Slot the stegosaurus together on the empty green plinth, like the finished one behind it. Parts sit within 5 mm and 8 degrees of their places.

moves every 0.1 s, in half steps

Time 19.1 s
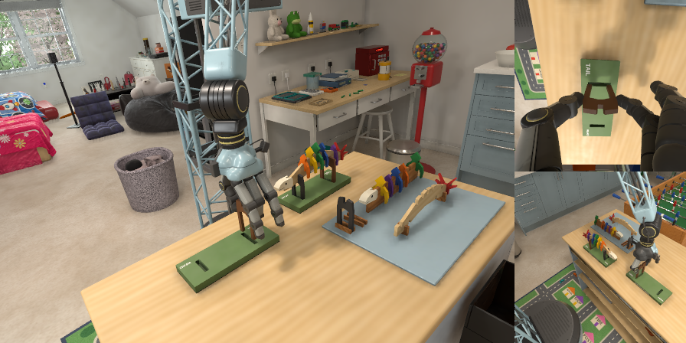C526 R484606418503600499563497423054t500460676i530594676m500537678r470594676e492437475

R502510500
R500514500500500498500
R498516500
R498518500500500498500
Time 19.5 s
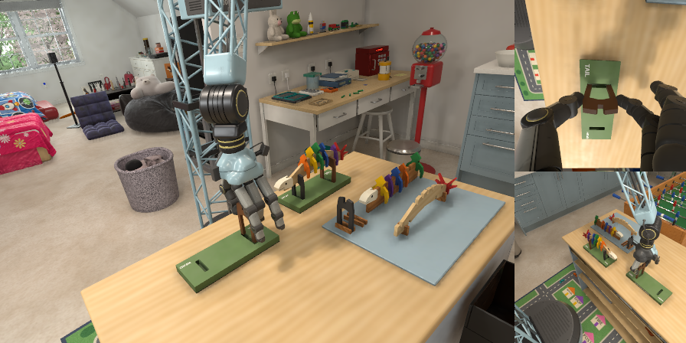C526 R484608418504600499563497423054t500460676i530594676m500537678r470594676e491439474

R500518500500500498500
R500518500502500498500
R498520500
R498518500
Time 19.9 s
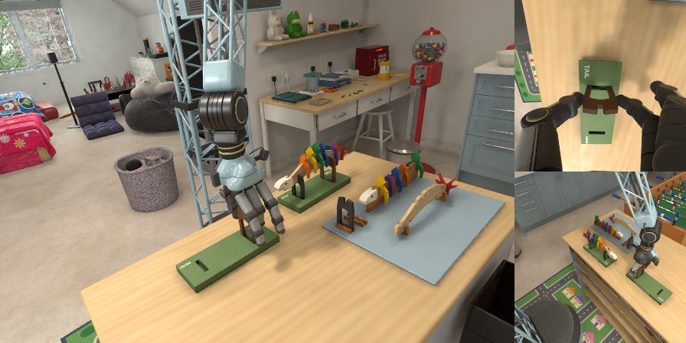C526 R484612418505600500564497423054t500460676i530594676m500537678r470594676e490443474

R500514500
R500510500
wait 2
Rt500508499m500488498
Rt500501500m500500501
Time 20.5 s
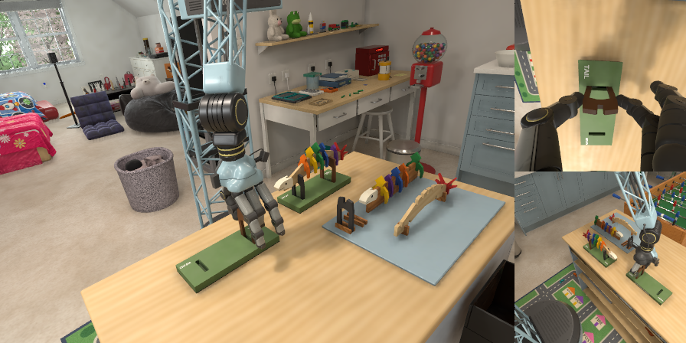C526 R484612418505600500563497423054t500460676i530594676m500537678r470594676e490444474

Rt500499500m500501500
hold
Rt500499500
Rt500499500i500502499m500501500r500502499
Rt500495500i500506498m500505500r500506498
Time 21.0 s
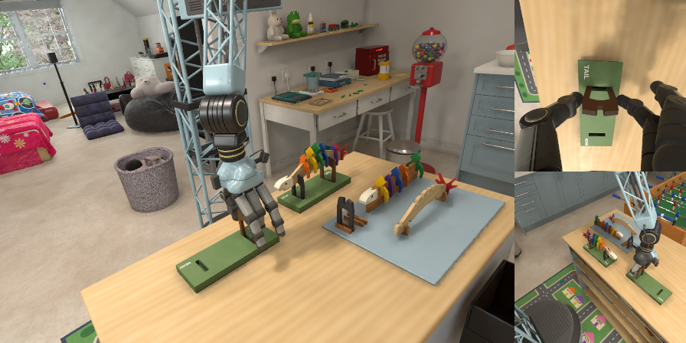C526 R484613418505600500563497423059t500457676i530594676m500539678r470594676e490444474

Rt500494500i500518491m500507500r500517491
Ri500518490m500505500r500518490
Rt500499500i500516490m500502500r500516490
R500494500t500498500i500514490m500502500r500512491
